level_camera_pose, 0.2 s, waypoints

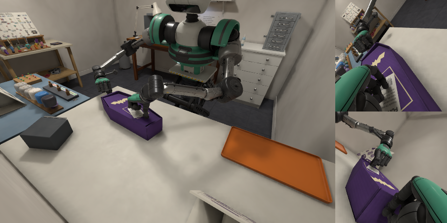R -308 445 734, 34 74 -58, 37 -67 -64, 0, tips 9 45 121, 21 45 124, 6 44 68, -10 41 61, -21 40 55. L -114 423 557, -14 99 1, 61 10 -79, 30, tips 16 -15 107, 16 -77 107, 6 -44 75, -10 -40 66, -22 -39 60. Base. Camera 1272, 2 59 81, 100 -3 0
R423611433534574442537433436000t500500500i500500500m500500500r500500500l500500500 L472606389486599501561510421030t500500500i500500500m500500500r500500500l500500500 B500500500

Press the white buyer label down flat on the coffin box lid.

Rt503500500i500504501l500500501 L471607391485599502561510421029t500499500m500500499
